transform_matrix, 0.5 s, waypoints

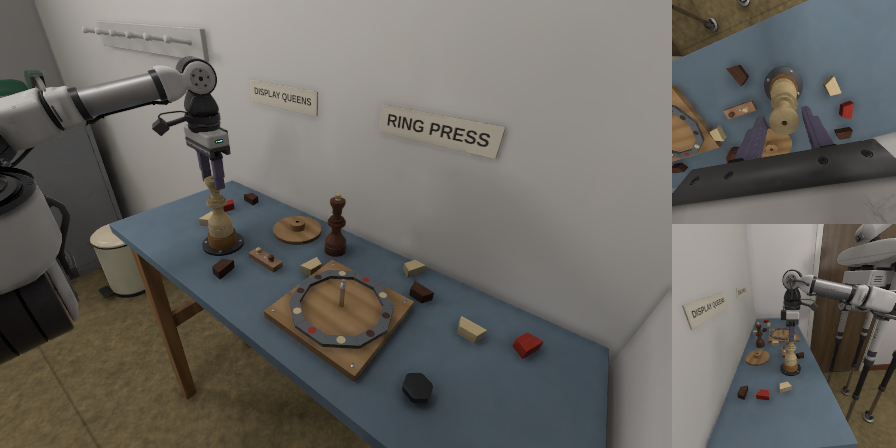R 684 192 183, 0 1 -100, 29 96 1, 49. Base. Camera 189 -365 498, 77 36 -52, 45 -89 5
matrix: -0.957 0.290 0.002 0.684 0.290 0.957 0.008 0.192 0.000 0.008 -1.000 0.183; gripper: 0.049
base: 0.000 0.000 0.000

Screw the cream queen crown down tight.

matrix: -0.844 -0.537 0.004 0.684 -0.537 0.844 0.007 0.192 -0.007 0.003 -1.000 0.183
